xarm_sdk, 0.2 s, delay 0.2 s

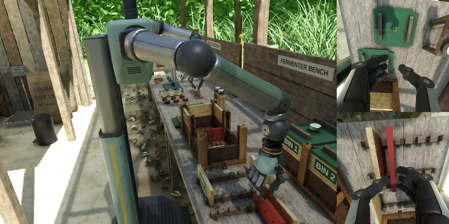R 471 -532 114, -6 -1 -100, -99 -11 6, 22, tips 0 -21 145, 23 18 147, 0 19 147, -23 19 147. L 405 432 219, 0 1 -100, 99 10 0, 24, tips 0 22 145, 23 -20 147, 0 -20 147, -23 -20 147. Base. Camera 152 -1165 690, 2 93 -38, 99 -6 -8
right.set_servo_cartesian([471.0, -532.2, 113.7, 176.7, -0.1, -84.0])
right.set_gripper_position(148)
right.move_thumb(0.0, -20.7, 144.6)
right.move_index(23.0, 18.4, 146.7)
right.move_middle(0.0, 19.0, 146.9)
right.move_ring(-23.0, 18.7, 146.7)
left.set_servo_cartesian([404.6, 432.0, 218.8, 179.8, -0.5, 95.9])
left.set_gripper_position(162)
left.move_thumb(0.0, 21.8, 144.9)
left.move_index(23.0, -19.8, 146.7)
left.move_middle(0.0, -19.8, 146.7)
left.move_ring(-23.0, -19.9, 146.8)
base.move(0.0, 0.0, 0.0)

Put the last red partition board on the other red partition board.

right.set_servo_cartesian([469.1, -532.9, 91.1, 177.3, 0.2, -84.5])
right.set_gripper_position(145)
right.move_thumb(0.0, -20.5, 144.7)
right.move_index(23.0, 17.4, 146.7)
right.move_middle(0.0, 18.5, 146.8)
right.move_ring(-23.0, 18.2, 146.6)
left.set_gripper_position(159)
left.move_thumb(0.0, 21.7, 144.9)
left.move_index(23.0, -20.6, 146.8)
left.move_middle(0.0, -20.6, 146.8)
left.move_ring(-23.0, -20.6, 146.8)
base.move(0.1, -0.1, 0.0)
